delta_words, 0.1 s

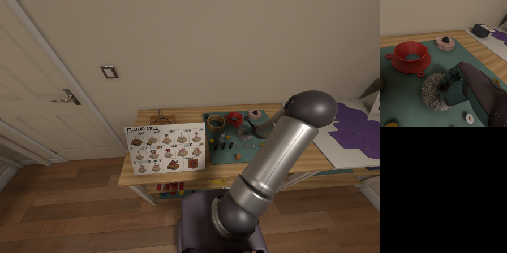R 395 709 551, -25 93 28, 74 0 67, 10, tips 16 29 124, 15 66 125, 7 44 63, -10 41 57, -22 41 52. Base. Camera 758, 0 76 65, 100 0 0

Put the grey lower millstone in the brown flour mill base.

R up 8 close 10t499508498i501493498m500501499r500500500l500500500 B500500500
